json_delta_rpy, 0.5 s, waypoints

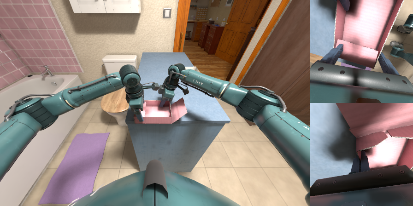R 558 -37 880, 1 29 -96, -100 1 -1, 1. L 482 66 909, 18 -10 -98, -98 -2 -18, 97. Base. Head 0 42. Camera 110 0 1289, 75 0 -67, 0 -100 0

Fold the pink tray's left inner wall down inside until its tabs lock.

{"right": {"position": {"x": -1.7, "y": 0.8, "z": -10.0}, "rotation": {"roll": 0.0, "pitch": 0.7, "yaw": 0.2}, "grip": 0.00}, "left": {"position": {"x": 6.8, "y": 2.8, "z": -28.0}, "rotation": {"roll": 3.0, "pitch": 10.1, "yaw": 0.0}, "grip": 0.87}, "base": {"forward": 0.1, "left": -0.1, "turn_left": 0.0}}
